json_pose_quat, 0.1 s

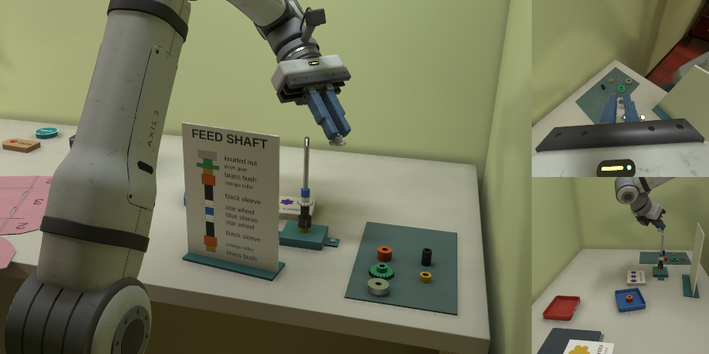R 534 -31 191, -33 -69 -64, -90 44 0, 12. Camera -267 -440 483, 77 51 -38, 56 -83 0
{"arm": {"position": [0.534, -0.031, 0.191], "rotation": [0.358, 0.481, -0.768, 0.225], "gripper": 0.012}}

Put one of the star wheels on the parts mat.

{"arm": {"position": [0.548, -0.061, 0.151], "rotation": [0.372, 0.432, -0.797, 0.202], "gripper": 0.008}}
